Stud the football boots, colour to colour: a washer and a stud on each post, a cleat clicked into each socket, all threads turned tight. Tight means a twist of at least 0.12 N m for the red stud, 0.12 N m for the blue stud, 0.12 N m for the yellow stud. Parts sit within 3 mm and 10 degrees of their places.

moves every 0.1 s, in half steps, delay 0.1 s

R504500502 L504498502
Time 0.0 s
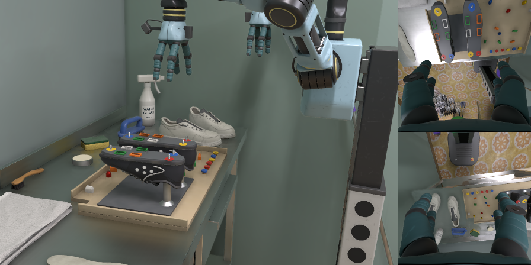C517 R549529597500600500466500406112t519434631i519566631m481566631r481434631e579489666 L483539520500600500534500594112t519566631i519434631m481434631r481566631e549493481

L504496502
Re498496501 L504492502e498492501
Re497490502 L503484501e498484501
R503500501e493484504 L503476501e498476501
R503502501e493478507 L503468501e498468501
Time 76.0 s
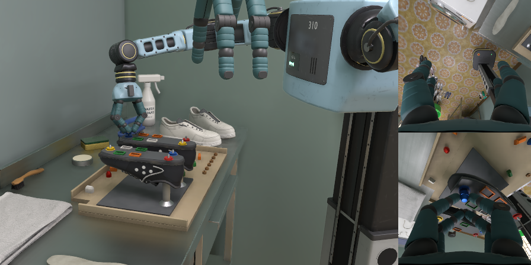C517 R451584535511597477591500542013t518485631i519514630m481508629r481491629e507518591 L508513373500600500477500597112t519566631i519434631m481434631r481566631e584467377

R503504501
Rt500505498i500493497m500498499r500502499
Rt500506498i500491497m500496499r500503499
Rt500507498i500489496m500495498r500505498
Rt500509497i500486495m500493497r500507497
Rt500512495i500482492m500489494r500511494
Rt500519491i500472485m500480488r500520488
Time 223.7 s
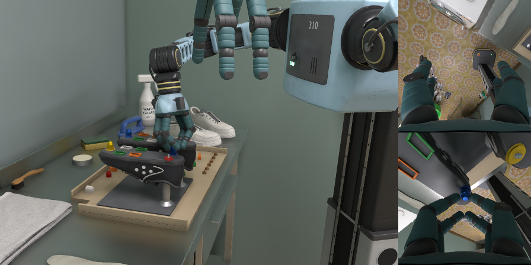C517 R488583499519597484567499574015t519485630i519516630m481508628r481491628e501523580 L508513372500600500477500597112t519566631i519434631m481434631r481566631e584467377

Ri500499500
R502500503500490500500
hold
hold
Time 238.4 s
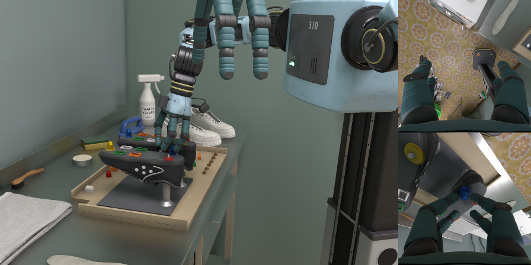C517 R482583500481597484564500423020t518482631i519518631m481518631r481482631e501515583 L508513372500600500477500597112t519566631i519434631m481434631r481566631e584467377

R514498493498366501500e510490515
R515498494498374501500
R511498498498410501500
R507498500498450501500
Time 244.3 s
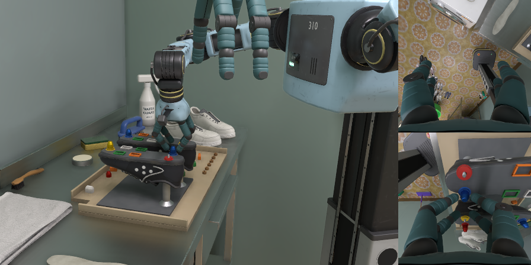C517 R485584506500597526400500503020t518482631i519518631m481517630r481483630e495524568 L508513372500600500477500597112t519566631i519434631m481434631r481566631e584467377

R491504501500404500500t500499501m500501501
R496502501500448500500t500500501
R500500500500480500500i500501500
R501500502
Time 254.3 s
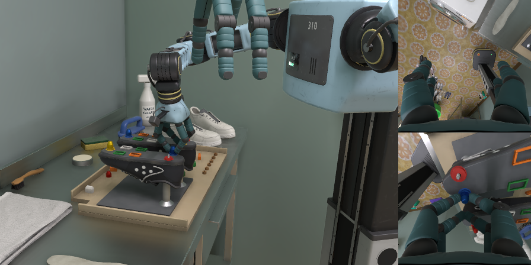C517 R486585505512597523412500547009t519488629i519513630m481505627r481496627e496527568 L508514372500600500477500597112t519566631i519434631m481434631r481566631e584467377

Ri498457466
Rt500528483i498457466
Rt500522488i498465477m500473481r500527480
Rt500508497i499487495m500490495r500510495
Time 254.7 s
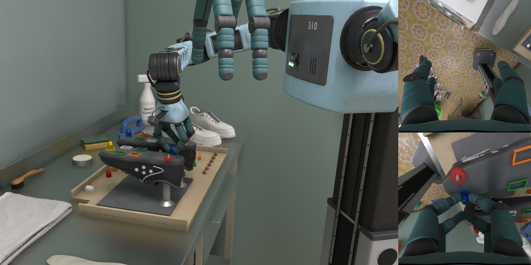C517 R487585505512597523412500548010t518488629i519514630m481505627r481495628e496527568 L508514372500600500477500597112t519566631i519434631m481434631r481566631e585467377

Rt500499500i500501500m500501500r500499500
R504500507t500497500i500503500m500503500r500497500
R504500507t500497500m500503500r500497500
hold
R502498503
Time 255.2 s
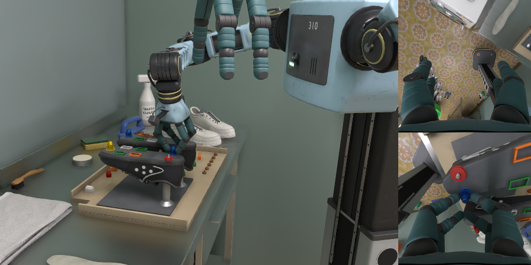C517 R487585506512597523412500548017t518484630i519518631m481509628r481492628e496527569 L508513372500600500477500597112t519566631i519434631m481434631r481566631e584467377

R501484502t500501500
R499468503
R496450515e495462511
R489442534t500499500m500505501r500495501e500452529
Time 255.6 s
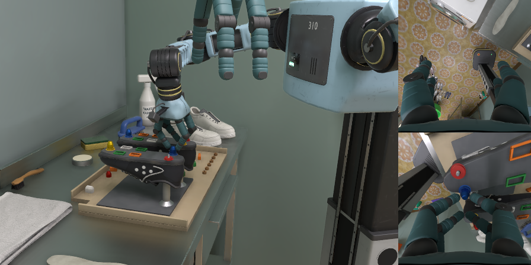C517 R487581507512597523412500548016t518485630i519517630m481509628r481491628e496525569 L508514372500600500477500597112t519566631i519434631m481434631r481566631e584467377

R476444567t500498501i500501500m500507502r500493502e512452550
R463456598t500497501m500508502r500492502
R453468619m500506502r500494502
R450480629i500501501
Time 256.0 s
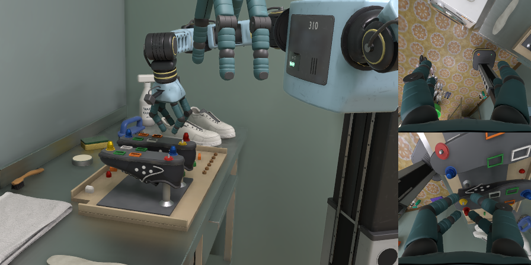C517 R481573520512597522412500548019t518482631i519518631m481516630r481484630e500518580 L508514372500600500477500597112t519566631i519434631m481434631r481566631e584467377

R449490631t500499500r500497501
R449498631
R449504631m500501501
R449510631
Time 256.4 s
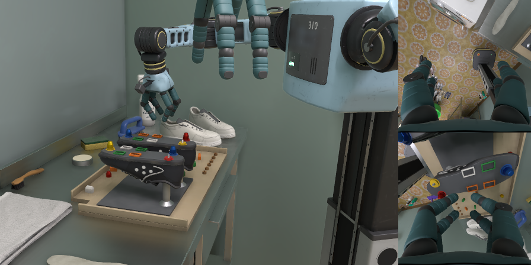C517 R472572542513597522412501548021t518482631i519519631m481518631r481481631e509516593 L508513373500600500477500597112t519566631i519434631m481434631r481566631e584467377

R448516630
R448522627503494501500
R449528621504472499500
R452530610506446501500
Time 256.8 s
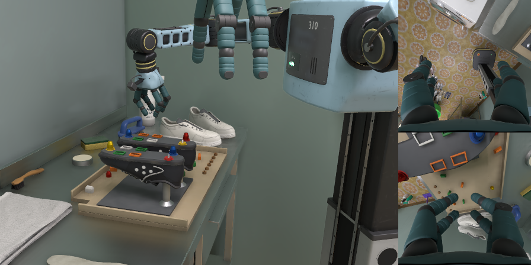C517 R463575563512597523410501544021t518482631i519519631m481519631r481481631e516515599 L508513373500600500477500597112t519566631i519434631m481434631r481566631e584467377

R453530595507418500500
R456530581510400500500
R460532569513390501500
R463532559512386504500
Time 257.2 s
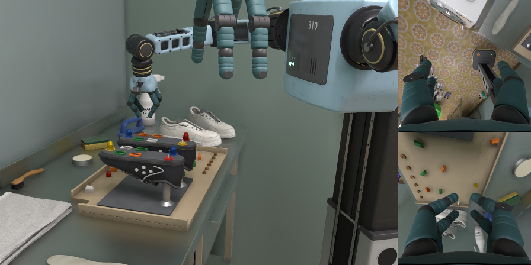C517 R455581578499595530400500495021t518481631i519519631m481519631r481481631e520515602 L508513373500600500477500597112t519566631i519434631m481434631r481566631e584467377

R466536552511384505500
R468538546510382508500
R470542542510382508500
R474544537508384509500
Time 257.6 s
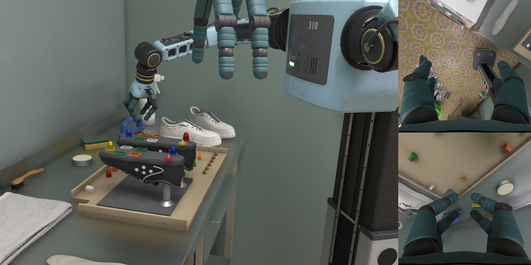C517 R449587587477593527424500434021t518481631i519519631m481519631r481481631e527515606 L508513373500600500477500597112t519566631i519434631m481434631r481566631e584467377

R478548532507384510500
R482552527505384511500
R485558520502382513500
R488562515499384513500
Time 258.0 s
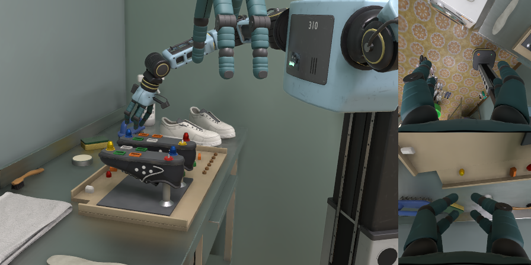C517 R445596591460591508481500402021t518481631i519519631m481519631r481481631e533514609 L508513373500600500477500597112t519566631i519434631m481434631r481566631e584467377

R492566510499388513500
R496566508497392514500
R497562502497404514500
R499558498496416512500e461532478
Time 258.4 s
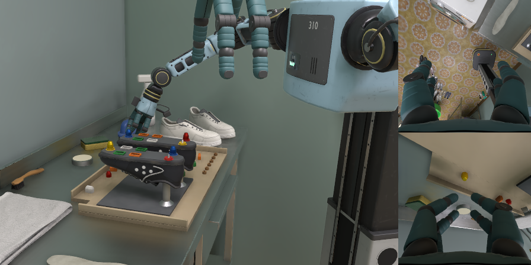C517 R444607592459589480542499409021t518481631i519519631m481519631r481481631e531517608 L508513373500600500477500597112t519566631i519434631m481434631r481566631e584467377

R503550493497430509500
R504540492497442507500
R504526492498462504500
R504512495499480503500
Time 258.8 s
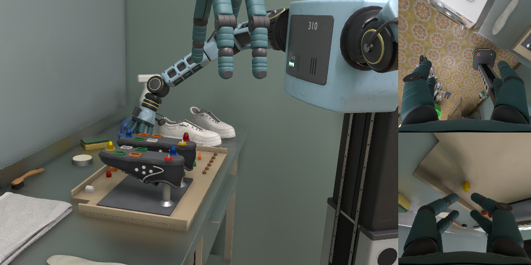C517 R444615591466587465571499430021t518481631i519519631m481519631r481481631e526522605 L508513373500600500477500597112t519566631i519434631m481434631r481566631e584467377

hold
hold
hold
hold
hold
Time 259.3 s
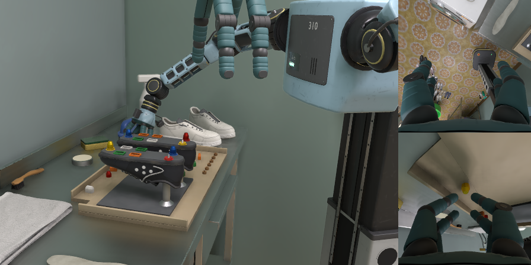C517 R444615591466587464573500432021t518481631i519519631m481519631r481481631e525523604 L508513373500600500477500597112t519566631i519434631m481434631r481566631e584467377

hold
R502498496
hold
hold
R502498499
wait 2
R502506499
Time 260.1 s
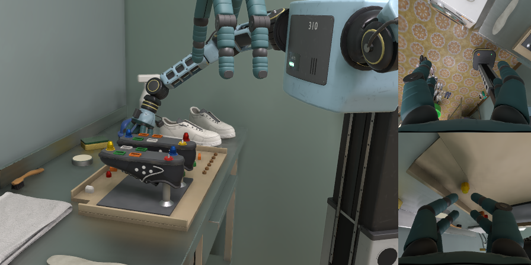C517 R444615590466587464573500432021t518481631i519519631m481519631r481481631e525523604 L508513373500600500477500597112t519566631i519434631m481434631r481566631e584467377

R503514498
R503520498
R503522498
R502520499
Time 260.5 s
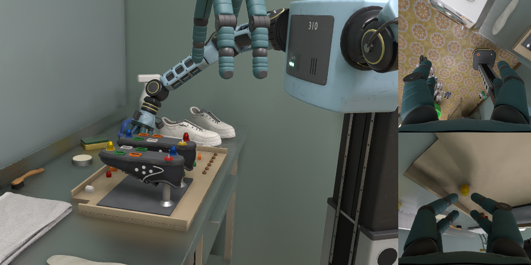C517 R444617590466587463573500432021t518481631i519519631m481519631r481481631e524524603 L508513373500600500477500597112t519566631i519434631m481434631r481566631e584467377

R502514499
R502508499
hold
hold
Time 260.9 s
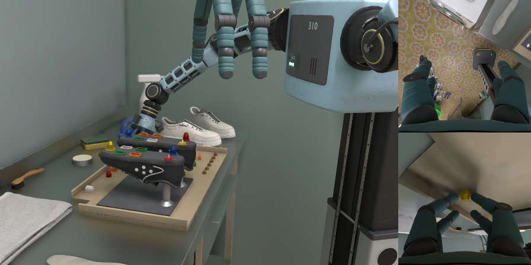C517 R444620590466587463573500432021t518481631i519519631m481519631r481481631e523526602 L508513373500600500477500597112t519566631i519434631m481434631r481566631e584467377

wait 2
R503500501500498500500t500504500i500495500m500495500r500505500
hold
Rt500504500
Rt500506498i500487495m500488496r500511496
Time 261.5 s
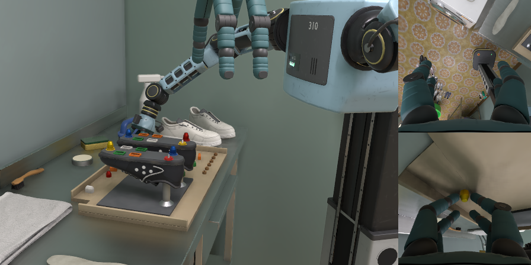C517 R444620590467587463574500432016t518485631i519517632m481515631r481485631e523526602 L508513373500600500477500597112t519566631i519434631m481434631r481566631e584467377

R501502502t500513495i500476489m500479490r500520491
Rt500513494i500476489m500480490r500519491
Rt500509497i500484494m500493497r500507497
R501498502t500508497i500485494m500494497
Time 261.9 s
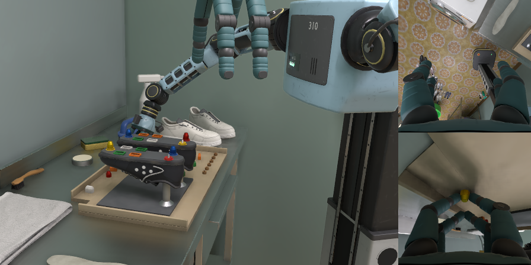C517 R444620590467587463574500432011t518487630i519514631m481505628r481494628e523526602 L508513373500600500477500597112t519566631i519434631m481434631r481566631e584467377

R503490501
R503480498r500506497
R509462489498498501500t500504499i500491497m500499500r500501500
R518446476498492501500t500501500i500496499m500503501r500496501
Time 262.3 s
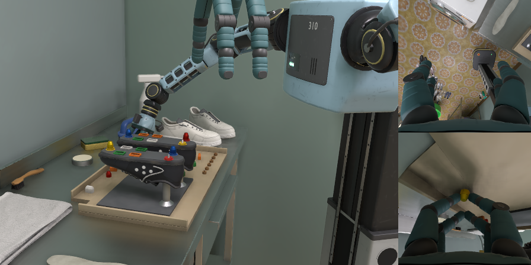C517 R444618590467587463574500433011t518486630i519513631m481506628r481494628e525524604 L508513373500600500477500597112t519566631i519434631m481434631r481566631e584467377

R533430456500478500500i500497499m500503501
R544420436500462500500t500503499r500497501
R554414422500450500500t500505498i500495498m500499500r500501500
R558412415500444500500t500506498i500493498m500498499r500503499
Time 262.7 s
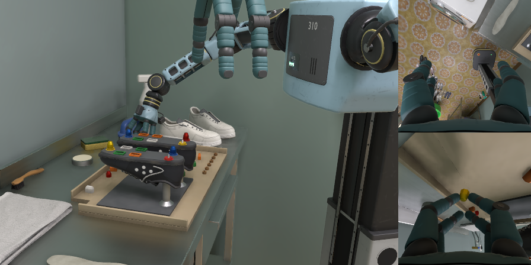C517 R450607582472587459582500443012t518485631i519514631m481508629r481490629e531517608 L508513373500600500477500597112t519566631i519434631m481434631r481566631e584467377

R561414412500438500500t500507498i500491498m500496499r500505499
R563418411499436498500i500490496m500496498r500505498
R565422407497434499500
R567426406497432499500t500504498i500492497m500499499r500501499
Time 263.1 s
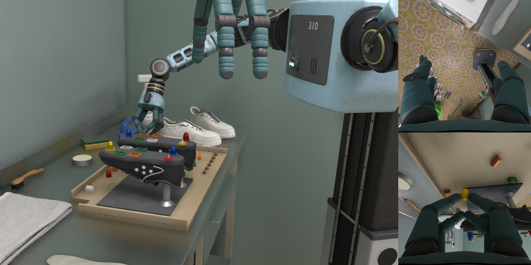C517 R460593568487587452597501474011t518486631i519514631m481506628r481493628e535513610 L508513373500600500477500597112t519566631i519434631m481434631r481566631e584467377

R570430404497430499500t500503499i500495499m500501501r500498501
R572434400499430498500t500502499i500497499m500502501r500497501
R573442397499432498500t500503499i500496499r500498501
R576452395499434498500
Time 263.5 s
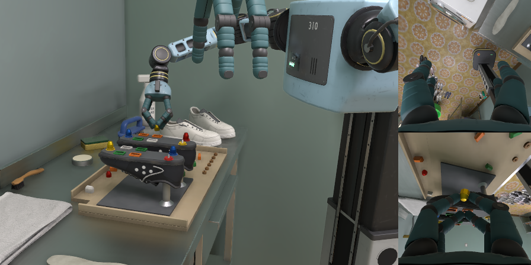C517 R471582551506587451599500513012t518486631i519514631m481508629r481491629e534512610 L508513373500600500477500597112t519566631i519434631m481434631r481566631e584467377

R577466392499436498500
R577480392499440498500
R572496400499448498500
R562506414498458501500
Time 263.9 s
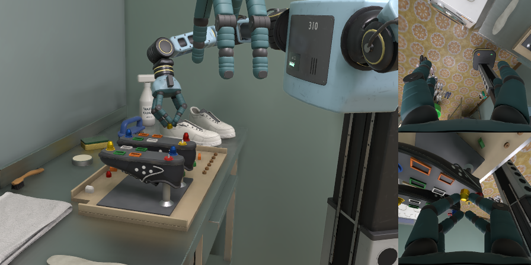C517 R484577534523587456588500547012t518486631i519514631m481508629r481491629e527515606 L508513373500600500477500597112t519566631i519434631m481434631r481566631e584467377

R549512433498472501500
R537514451
R523510473
hold
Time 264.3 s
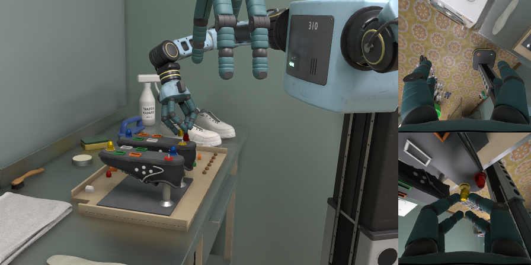C517 R491579523529587460580500560012t518486631i519514631m481508629r481491629e523518604 L508513372500600500477500597112t519566631i519434631m481434631r481566631e584467377

hold
hold
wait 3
R501500502
hold
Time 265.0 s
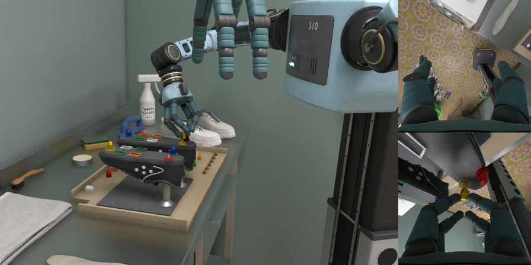C517 R492579522530587460580500560012t518486631i519514631m481508629r481491629e522518603 L508513373500600500477500597112t519566631i519434631m481434631r481566631e584467377

hold
R501504502
R500508500
R500510500
R501510502
R501508502
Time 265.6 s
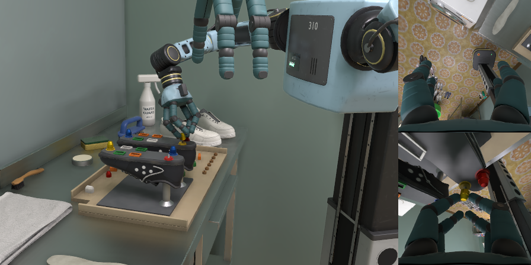C517 R492581522530587460580500560012t518486631i519514631m481508629r481491629e522519603 L508513373500600500477500597112t519566631i519434631m481434631r481566631e584467377

R503508501
R503510501
R503510501
hold
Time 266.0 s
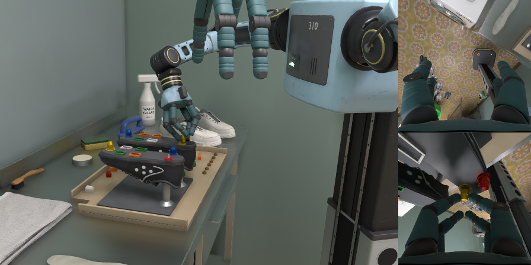C517 R492582522529587460580501560012t518486630i519515632m481508629r481491629e522519603 L508513373500600500477500597112t519566631i519434631m481434631r481566631e584467377

hold
hold
Rt500504499i500492497m500498499r500502499
R503502501499506498500t500508497i500485494m500492496r500508496
R499502498499540498500t501513494i500477489m500484492r500516492
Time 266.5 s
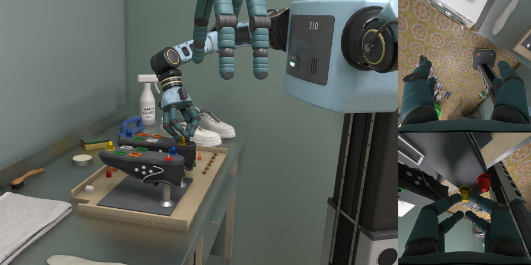C517 R492583522529587460580501560012t518487630i519515632m481507629r481491629e522519603 L508513373500600500477500597112t519566631i519434631m481434631r481566631e584467377

R496504498499580498500t501515493i500474487m500483491r500517491
R494502499500610500500i500473486m500484491
R494502502500622500500t500515493i500471485m500483490r500518490
R492502503499626498500
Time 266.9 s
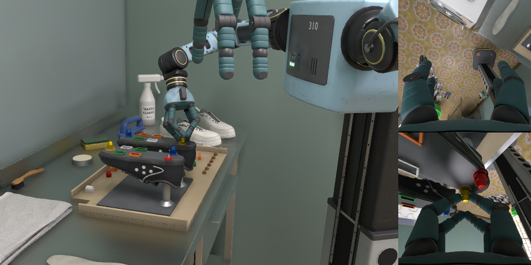C517 R490583521509587452598501520010t519488629i519515632m481505628r481494628e531515608 L508513372500600500477500597112t519566631i519434631m481434631r481566631e584467377

R492502503497620499500
R495502503494588499500
R498502501
hold
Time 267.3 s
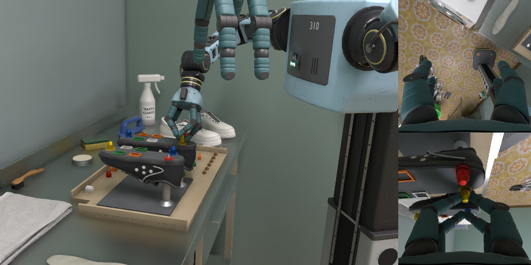C517 R488583522480587455592501460010t518489629i519515632m481505628r481494628e536512610 L508514372500600500477500597112t519566631i519434631m481434631r481566631e584467377

Ri499471484m500482489
hold
hold
R503502501t500507497i500484493m500490495r500510495
R504502502502494499500t500501500i500501500m500501500r500501500
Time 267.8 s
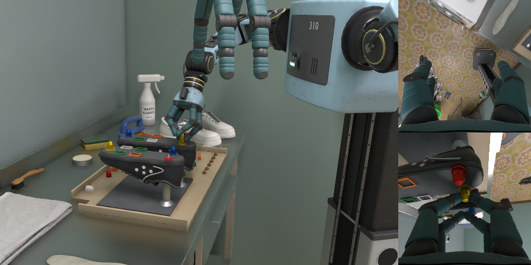C517 R488582522478586455590500456010t518489629i519515631m481505628r481494628e536512611 L508513373500600500477500597112t519566631i519434631m481434631r481566631e584467377

R504502499512458497500t500498500i500502500m500502500r500498500
R509502496524418493500t500498500i500503500m500503500r500497500
R513502494533388495500e425530464
R516500492536374500500m500501500e416530455
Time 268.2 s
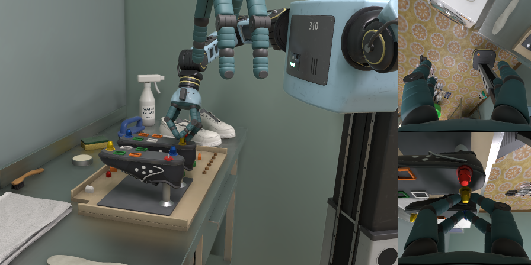C517 R489583522496592460600501491016t518486629i519518632m481508628r481491628e530516608 L508513373500600500477500597112t519566631i519434631m481434631r481566631e584467377

R518500495536370507500e416524448
R521498498535368512500
R521500503532368519500
R519500506528376524500
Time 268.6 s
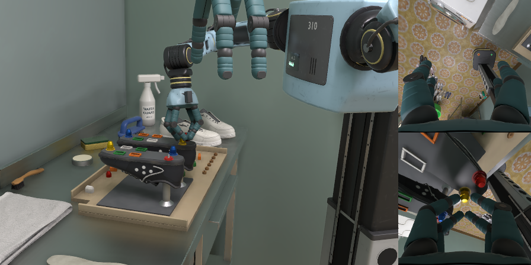C517 R492583522512598483579501562017t518485629i519518632m481508628r481491628e518519600 L508513373500600500477500597112t519566631i519434631m481434631r481566631e584467377

R514500507518412519500
R509500506510452510500
hold
hold
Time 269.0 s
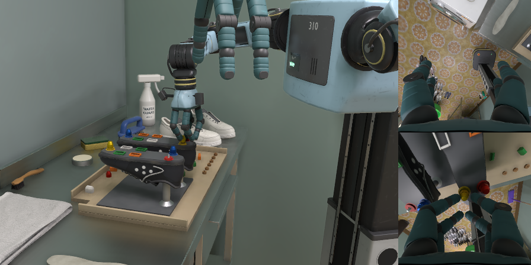C517 R494584523508600495549500587016t518485629i519518632m481508628r481491628e514520597 L508513372500600500477500597112t519566631i519434631m481434631r481566631e584467377

hold
hold
R502498499t501495502i500494500m500503503r500498503
R500498500501500502500
R500498500t501497501i500496499m500505502r500496502
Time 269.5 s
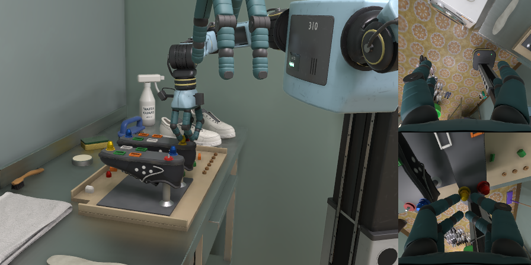C517 R494584522508600496549500587016t518483630i519516632m481510629r481490630e514520597 L508513372500600500477500597112t519566631i519434631m481434631r481566631e584467377

Rt500508498i500487495m500491496r500509496
R500502500t500520492i500472484m500474485r500526485
R500504500500508500500t500523489i500466478m500469479r500531479
R496504493500544500500t500514493i500474484m500479487r500520487
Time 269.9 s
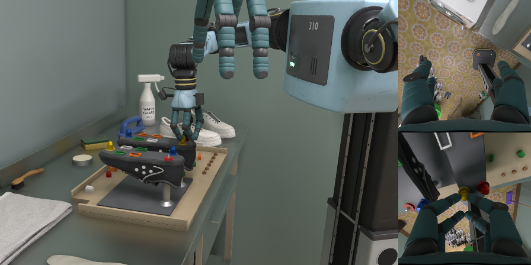C517 R494584523507600496549500587007t519488629i519511630m481505628r481495628e514520597 L508513373500600500477500597112t519566631i519434631m481434631r481566631e584467377

R492504488500588500500t500511496i500479489m500483491r500516491
R487502487498620501500t500507498i500485493m500489495r500511495
R483502490498634501500t500502500i500490497m500495499r500505499e502498503
R481504494498638501500t500500501i500494498m500498500r500501500
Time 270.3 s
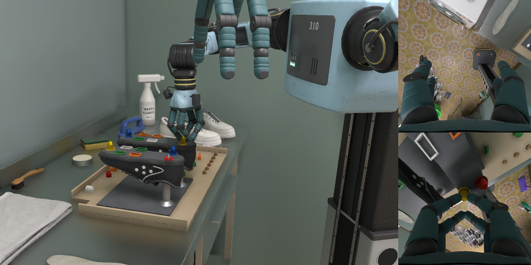C517 R492584521504600493584500554007t519488629i519512630m481505628r481494628e514521597 L508513373500600500477500597112t519566631i519434631m481434631r481566631e584467377

R479504497498640501500
R479504502497640499500t500501500i500492497
R480504506497640499500r500503499
R481504511498640501500
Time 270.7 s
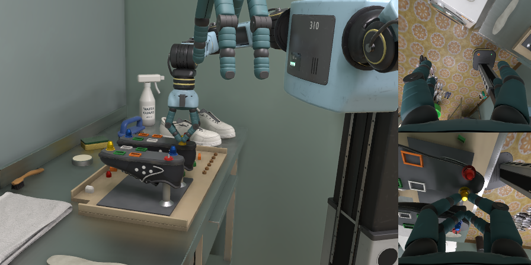C517 R489584520498600492597500478009t519487630i519512630m481506629r481493629e515521597 L508513372500600500477500597112t519566631i519434631m481434631r481566631e584467377

R483504514500640500500
R487504516500640500500
R489504520498640501500e500500500
R493504522498640501500i500493498
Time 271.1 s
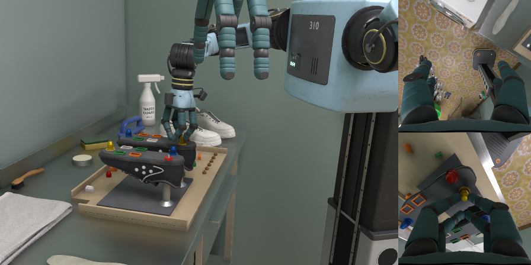C517 R486584522493600496552500414009t519487630i519512630m481506629r481493629e515522597 L508514372500600500477500597112t519566631i519434631m481434631r481566631e584467377

R497504524498640501500
R502504525500640500500
R506504523500640500500
R510504522501640502500
